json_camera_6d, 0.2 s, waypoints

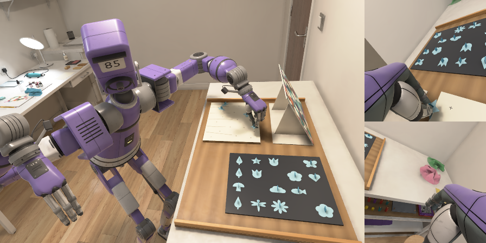R -297 203 617, 13 82 55, 74 29 -61, 96, tips 15 -12 123, 21 106 124, 4 106 125, -13 107 122. L 316 9 1050, 16 85 50, -60 -32 73, 0, tips 15 -40 124, 17 -52 125, 6 -44 66, -10 -42 59. Camera 1587, -13 -82 -55
{"right": {"position": [-0.297, 0.203, 0.617], "rotation": [0.660, -0.485, 0.573, 0.740, 0.292, -0.606], "gripper": 0.096, "thumb": [0.015, -0.012, 0.123], "index": [0.021, 0.106, 0.124], "middle": [0.004, 0.106, 0.125], "ring": [-0.013, 0.107, 0.122]}, "left": {"position": [0.316, 0.009, 1.050], "rotation": [-0.783, 0.422, -0.458, -0.600, -0.317, 0.734], "gripper": 0.000, "thumb": [0.015, -0.040, 0.124], "index": [0.017, -0.052, 0.125], "middle": [0.006, -0.044, 0.066], "ring": [-0.010, -0.042, 0.059]}}

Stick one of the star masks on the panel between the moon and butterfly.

{"right": {"position": [-0.296, 0.203, 0.616], "rotation": [0.659, -0.485, 0.575, 0.742, 0.291, -0.604], "gripper": 0.096, "thumb": [0.015, -0.012, 0.123], "index": [0.021, 0.106, 0.124], "middle": [0.004, 0.106, 0.125], "ring": [-0.013, 0.107, 0.122]}, "left": {"position": [0.310, -0.054, 1.145], "rotation": [-0.972, 0.208, -0.113, -0.199, -0.460, 0.865], "gripper": 0.000, "thumb": [0.016, -0.044, 0.123], "index": [0.017, -0.049, 0.123], "middle": [0.006, -0.044, 0.067], "ring": [-0.010, -0.042, 0.059]}}
